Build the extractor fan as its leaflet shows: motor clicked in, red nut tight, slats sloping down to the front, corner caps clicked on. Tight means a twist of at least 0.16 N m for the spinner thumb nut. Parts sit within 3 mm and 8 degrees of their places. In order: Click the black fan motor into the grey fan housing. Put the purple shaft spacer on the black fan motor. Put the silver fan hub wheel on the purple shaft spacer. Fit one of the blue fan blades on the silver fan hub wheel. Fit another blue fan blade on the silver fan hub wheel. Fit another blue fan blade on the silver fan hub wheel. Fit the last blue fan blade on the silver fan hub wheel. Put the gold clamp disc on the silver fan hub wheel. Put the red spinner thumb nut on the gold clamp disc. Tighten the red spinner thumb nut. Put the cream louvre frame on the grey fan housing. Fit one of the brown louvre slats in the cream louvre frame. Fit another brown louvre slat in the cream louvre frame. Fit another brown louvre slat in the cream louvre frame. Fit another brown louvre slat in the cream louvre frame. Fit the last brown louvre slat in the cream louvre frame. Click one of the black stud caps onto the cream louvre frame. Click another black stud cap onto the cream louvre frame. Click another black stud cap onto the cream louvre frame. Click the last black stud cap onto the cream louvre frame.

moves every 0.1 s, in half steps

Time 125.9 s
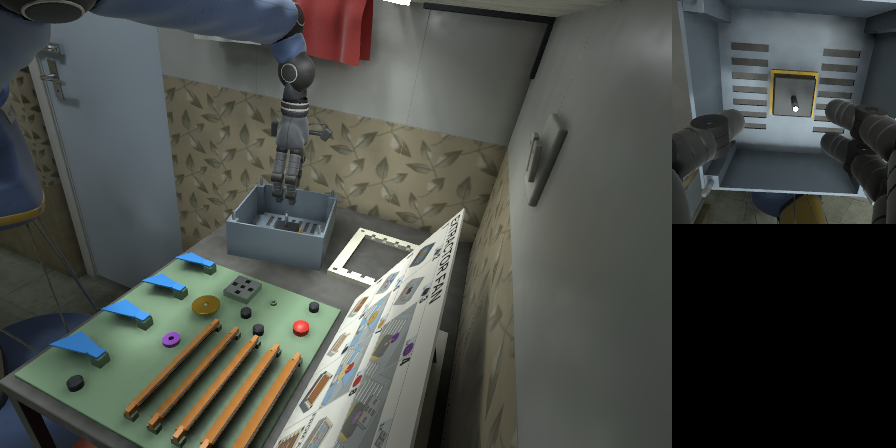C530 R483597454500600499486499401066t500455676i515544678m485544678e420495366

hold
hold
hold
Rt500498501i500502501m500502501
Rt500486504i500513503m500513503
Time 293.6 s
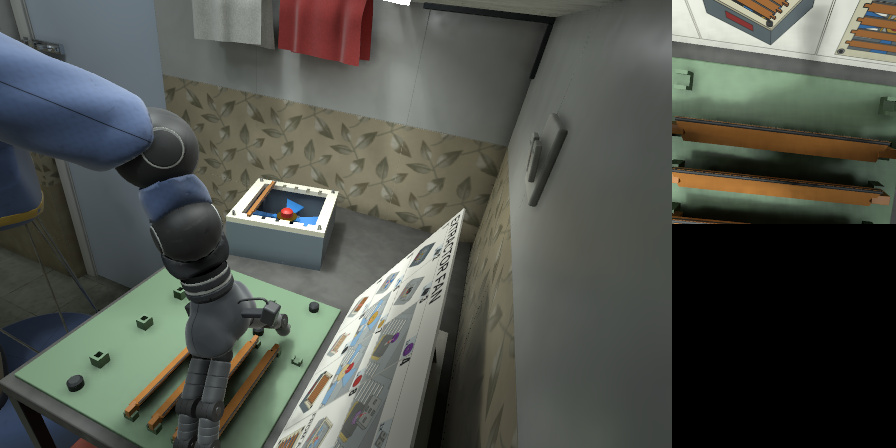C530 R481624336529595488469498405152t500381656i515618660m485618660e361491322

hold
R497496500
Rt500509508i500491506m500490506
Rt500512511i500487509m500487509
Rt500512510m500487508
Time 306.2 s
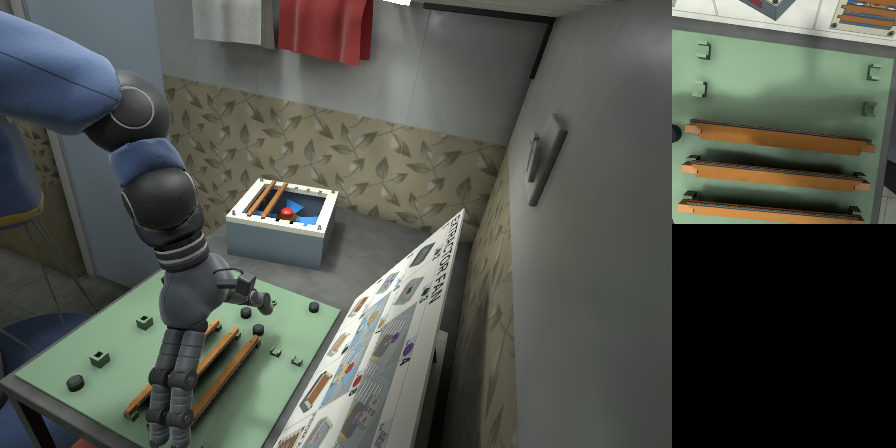C530 R473615339529595488468498405152t500381657i515617661m485619660e353485323

hold
R497498503
hold
hold
R499502501
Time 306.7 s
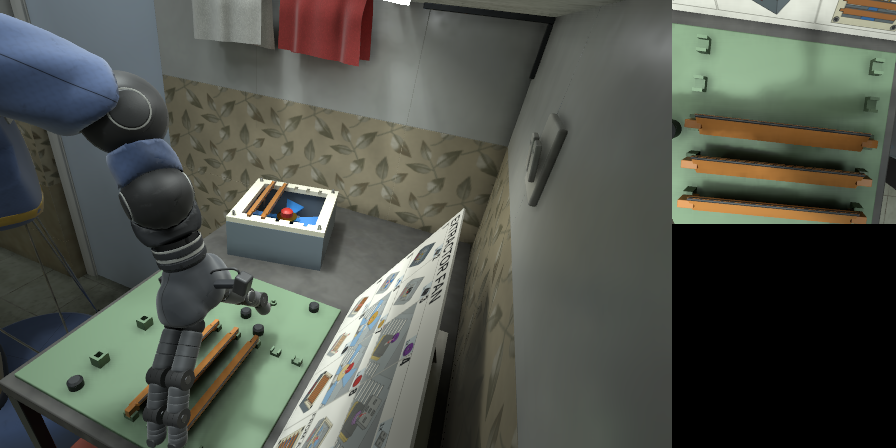C530 R472616340529595488468498405152t500381657i515617661m485619660e352485323

R499508501
R500518500
R499524499
R497524500
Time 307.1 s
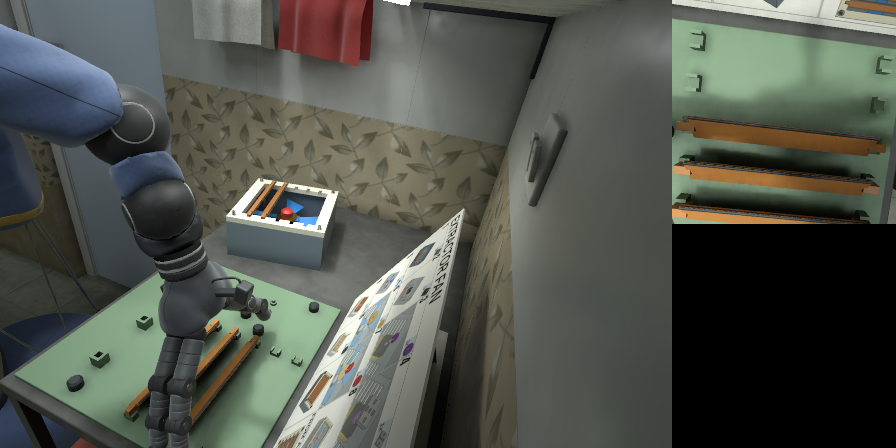C530 R472620340528595488468498405152t500381657i515617661m485619660e354487322

R497520500
R499510501
R497504503
hold
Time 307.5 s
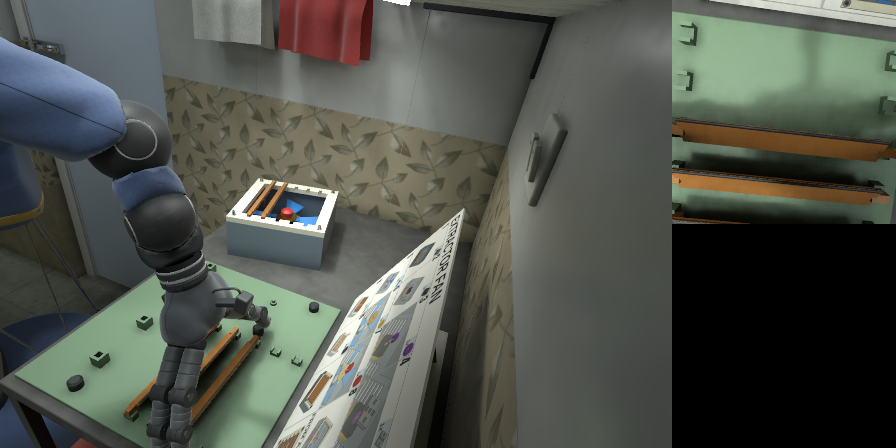C530 R472624340528595488468498405152t500381657i515617661m485619660e355488322

R499498501
Rt500506505i500495502m500495502
Rt500514512i500487509m500487509
Ri500487509m500487509
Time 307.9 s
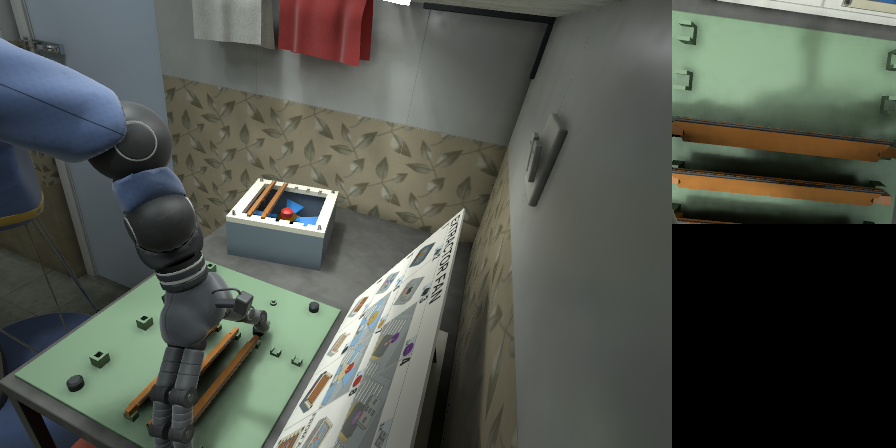C530 R472624340529595488468498405152t500388663i515610665m485611665e355488322

Rt500501500i500499500m500499500
Rt500506504i500495503m500495503
R497498500497498500500t500506503i500496502m500496502
Rt500507505i500494504m500494504
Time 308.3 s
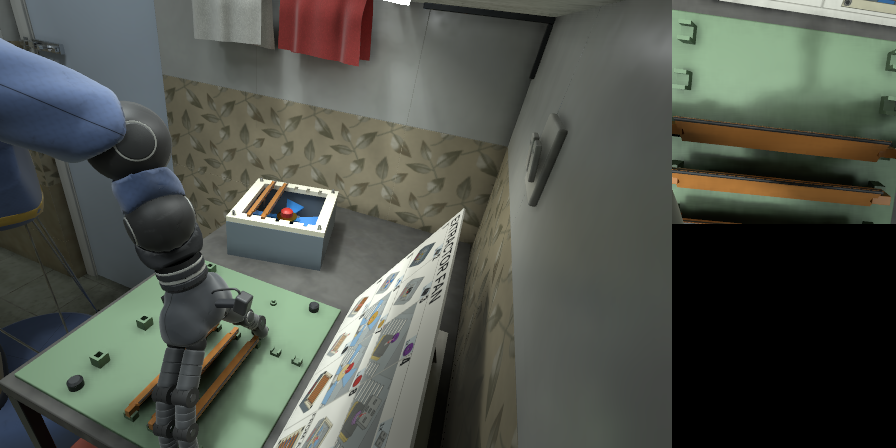C530 R472624340529595488469497405152t500394667i515604669m485606668e355488322

R499496501
Rt500503502
hold
Rt500502501
R499496501
R499492501
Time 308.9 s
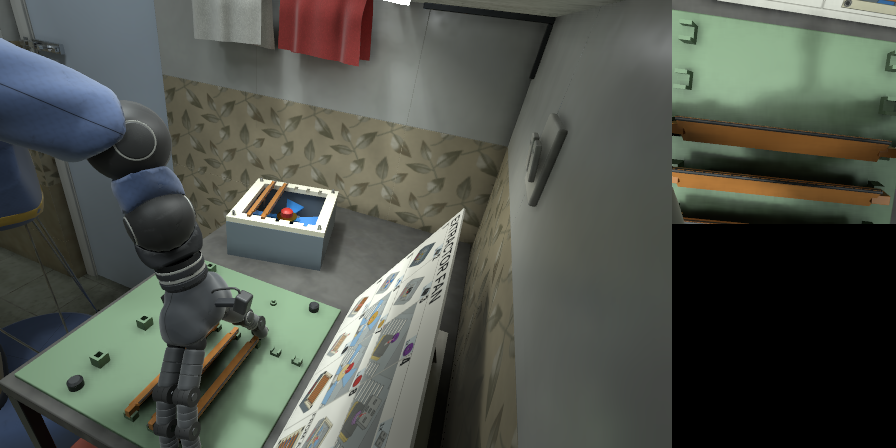C530 R472624340529595488469497405152t500394668i515602671m485606668e355488322

R499492501
R499492501
hold
hold
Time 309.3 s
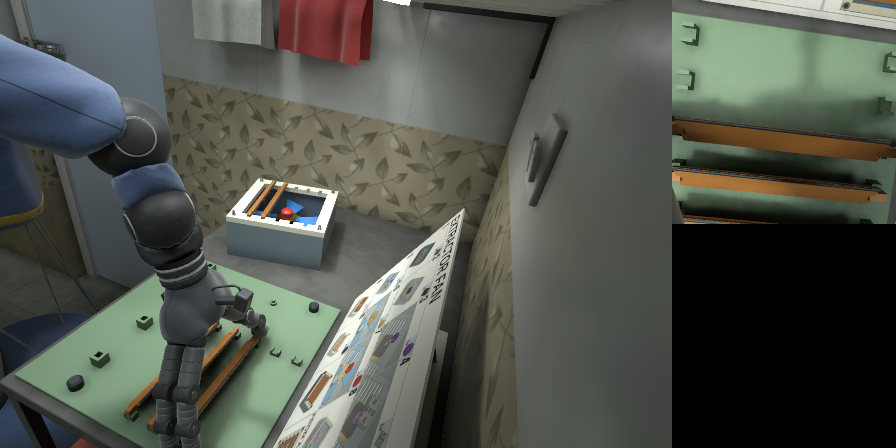C530 R472623340529595488469497405152t500394668i515602671m485606668e355488322

hold
hold
R499494501
R499488501
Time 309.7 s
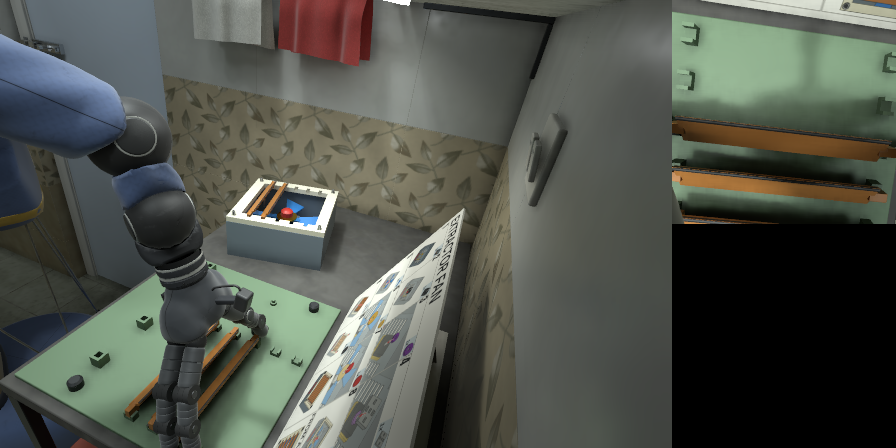C530 R472622340529595488469497405152t500394668i515602671m485606668e355488322

R497484503
R497476508
R500470517
R502464534500498497500
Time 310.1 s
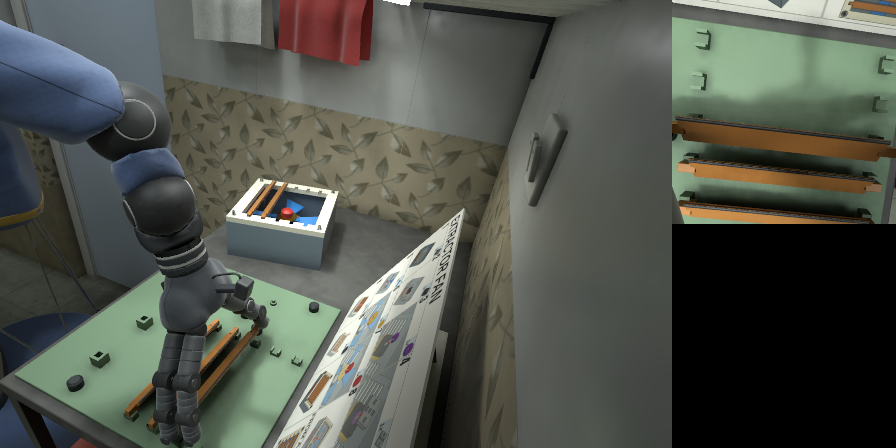C530 R472618341529595487469497405152t500394668i515602671m485606668e353485323

R504460554500496494500
R505458575500496494500e511500503
R506460591500494494500e521502505
R509462596499494493500e528502509
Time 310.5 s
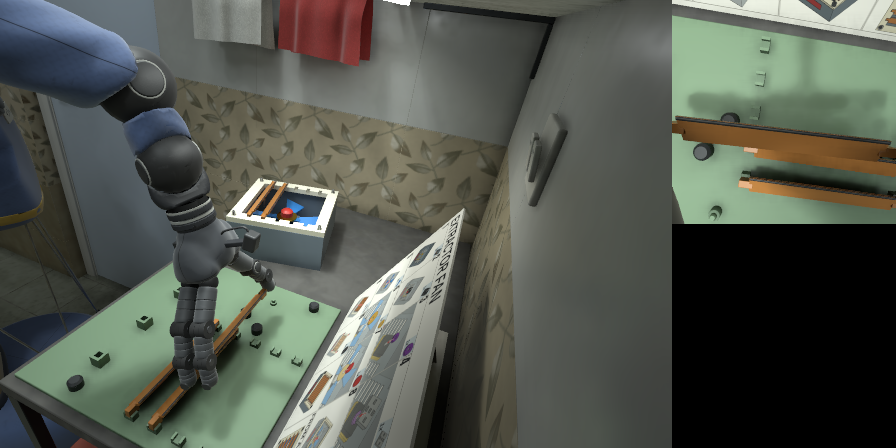C530 R473610354533594488471498404152t500394668i515602671m485606668e354483324

R509462599499494493500
R507460603499492493500
R509460602499492493500
R509464602499494493500
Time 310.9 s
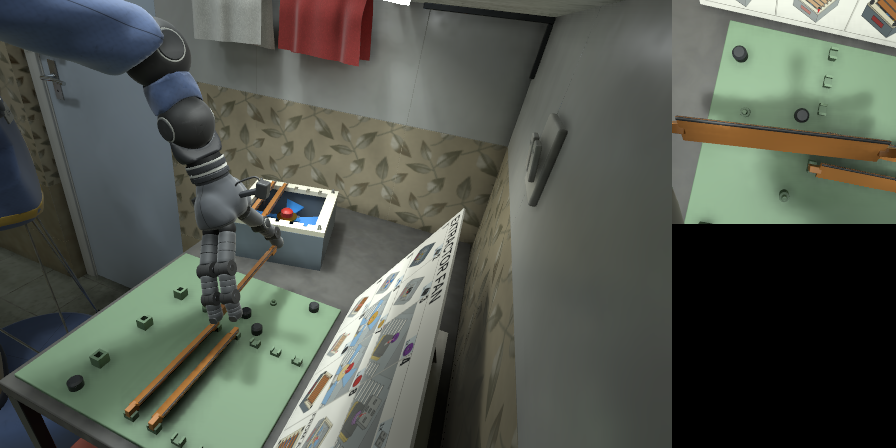C530 R476601379539591489477498403152t500394668i515602671m485606668e361481328

R509468605499494493500
R510476604500494492500
R509482605500492492500
R507486606499492493500
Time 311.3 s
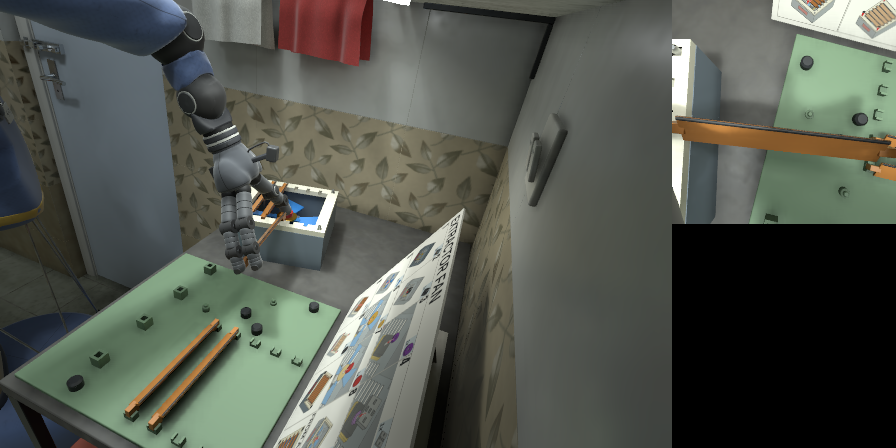C530 R478596402545589489481498402152t500394668i515602671m485606668e373481335

R509490608499494493500
R509494599500494492500e571518534
R506494594500494492500m500495502e567522530
R505494586499494493500
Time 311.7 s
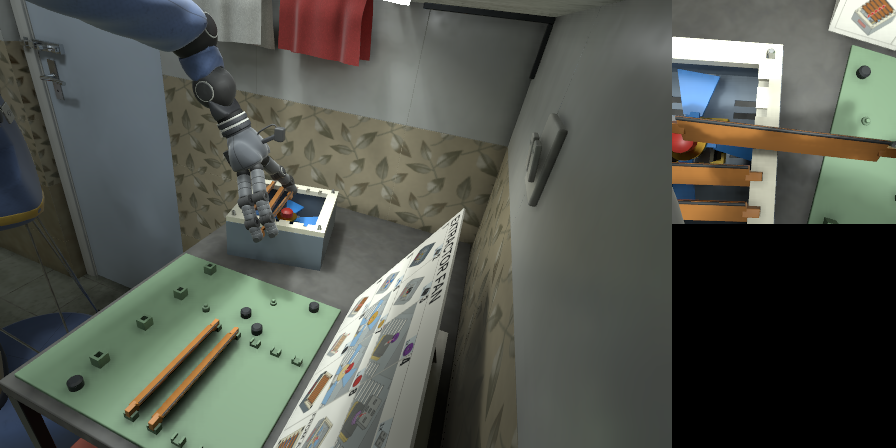C530 R481595425550586490485497401152t500394668i515602671m485606668e389481345

R505496586499494493500
R506500585499494493500
R505508578500494494500
R504514565500494494500
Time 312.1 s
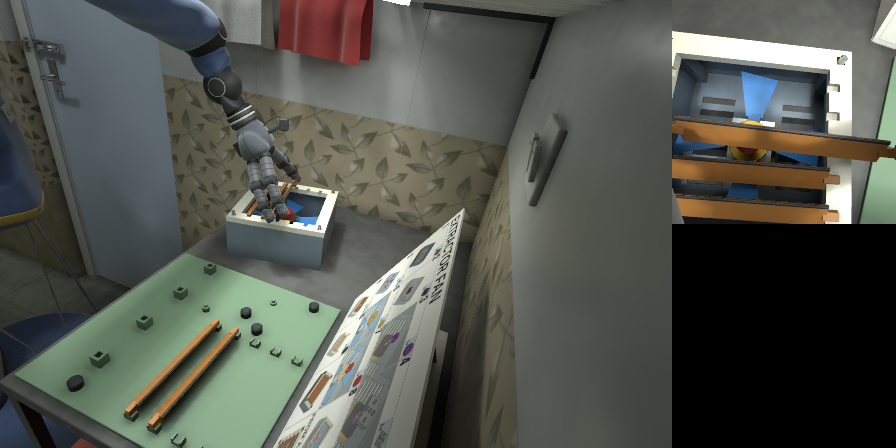C530 R482596444554583491489496401152t500394668i515602671m485606668e401476361

R502516545
R501512527502498496500
R498506513
hold
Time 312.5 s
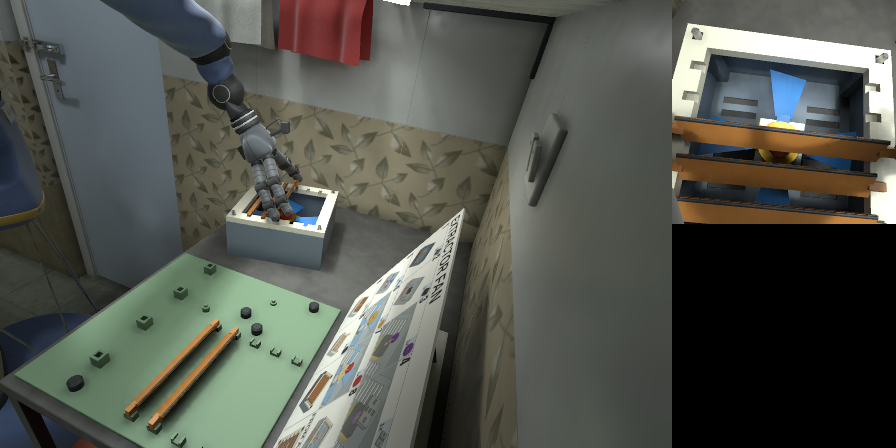C530 R483600451557582492490496401152t500394667i515602671m485606668e406475368

hold
R499496501
R499498501
hold
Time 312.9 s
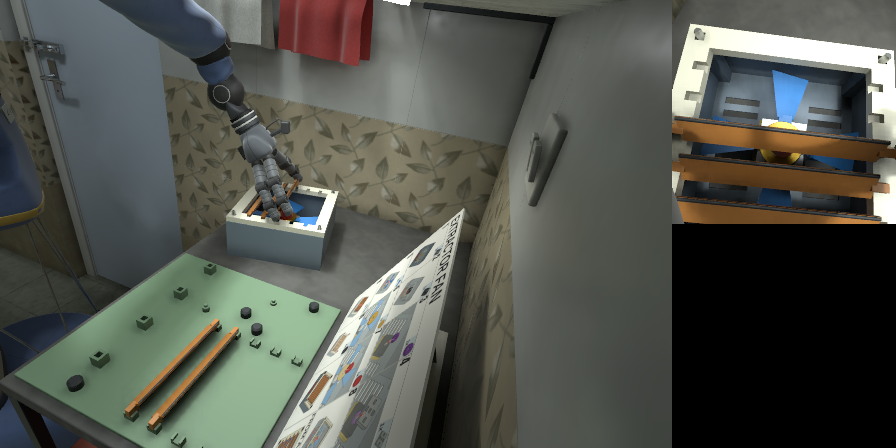C530 R483600451557582492491497400152t500394667i515602671m485606668e406475368

R497500500
R497500500497500500500
R499500501
R497500503
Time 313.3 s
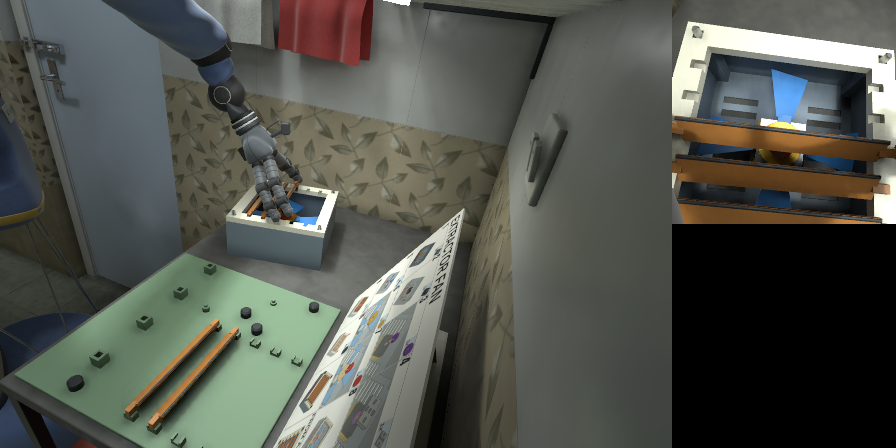C530 R483600451557582491491496401152t500394667i515602671m485606668e407475370

R497502500
R496502498
R493500501
R491500503501500504500
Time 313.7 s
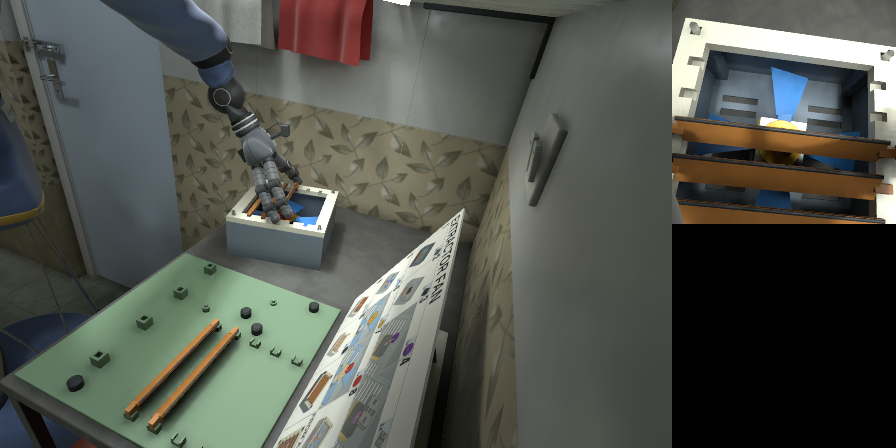C530 R483601451557582491491496401152t500394667i515602671m485606668e407475370

R496498501502500514500
R501498499504500521500
R504500499505498526500
R506498500505498526500
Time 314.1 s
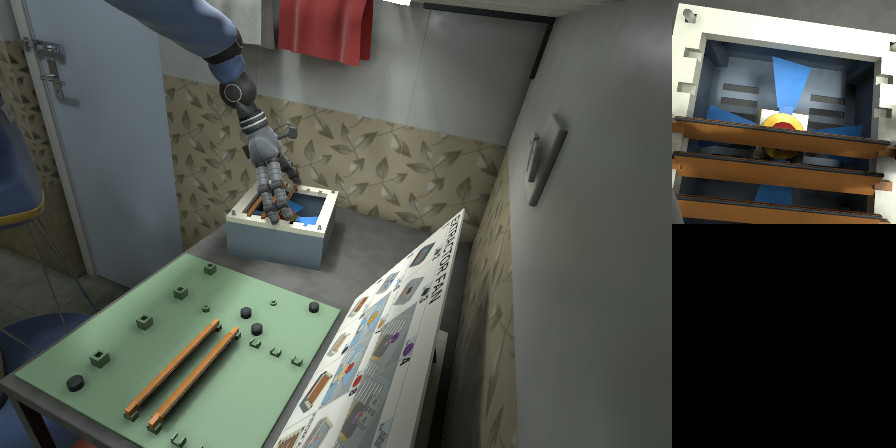C530 R483602451544590493492497400152t500394668i515602671m485605668e407477367

R506498500502500523500
R503500500502500517500
R500498500503500509500
hold
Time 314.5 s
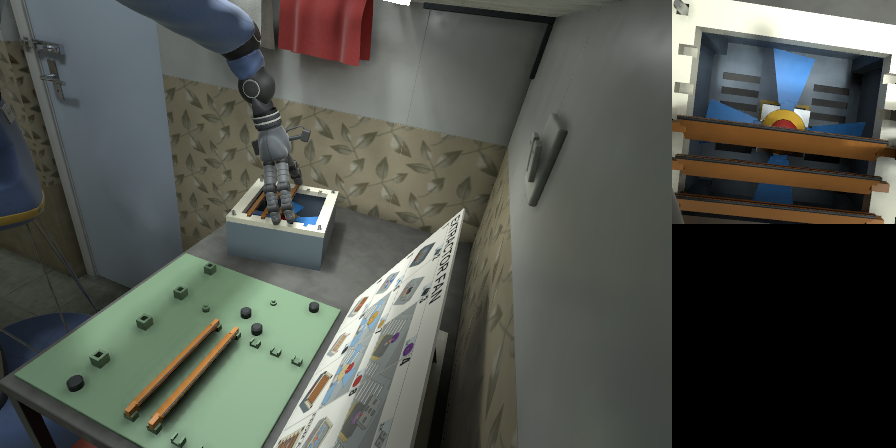C530 R484602451532595495492498400152t500394668i515602671m485605668e408479367

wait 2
Rt500501501m500498502
Rt500501500m500499500
Rt500499499i500501499m500501499
Rt500497498i500503498m500503498
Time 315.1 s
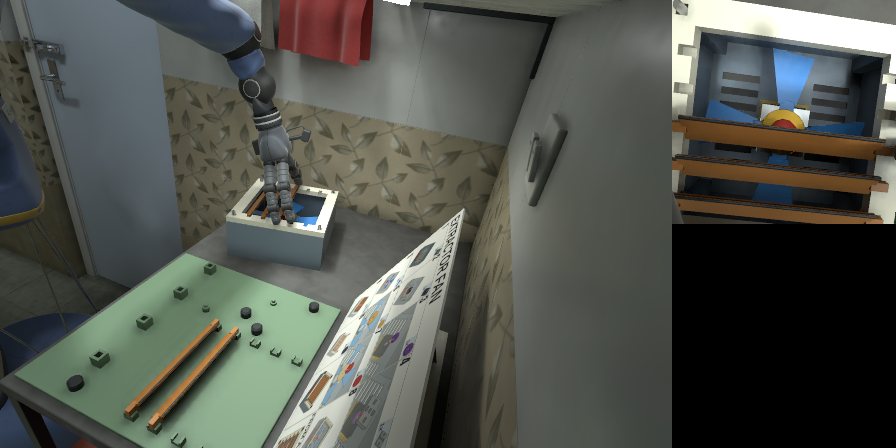C530 R484602451532595495492498400152t500394667i515602671m485605668e408479367

Rt500496497i500505497m500504497
Rt500493495i500508495m500507496
Rt500493494i500509494m500510494
Rm500506497
